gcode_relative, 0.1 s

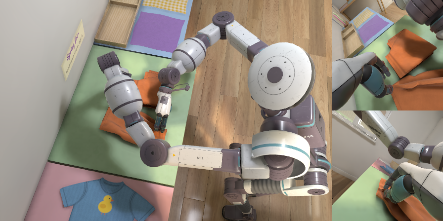R 580 7 801, 2 47 -88, 6 88 47, 0, tips 23 52 151, 31 70 155, 6 68 153. L 821 -125 850, 4 34 -94, 12 93 34, 30, tips 21 -33 153, 30 -83 154, 6 -83 154. Base. Camera 481 874 2389, 5 -52 -85, -98 -19 6

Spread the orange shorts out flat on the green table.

T2 G91 G1 X-2.2 Y4.2 Z3.7 A-1.1 B0.2 C-0.4 S30.3
